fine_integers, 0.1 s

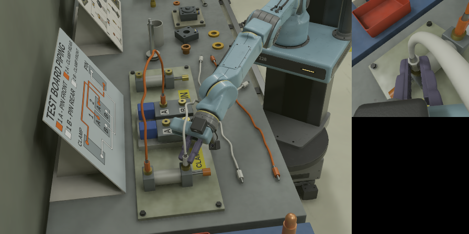R 956 85 87, 91 6 -41, 8 -100 2, 12. Base. Camera 1678 540 909, -64 -44 -63, -53 85 -5
95648,8463,8748,-26178,-1258,-16867,1240,0,0,0

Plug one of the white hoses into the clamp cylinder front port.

95697,8369,7011,-26311,-1216,-16607,0,0,4,1
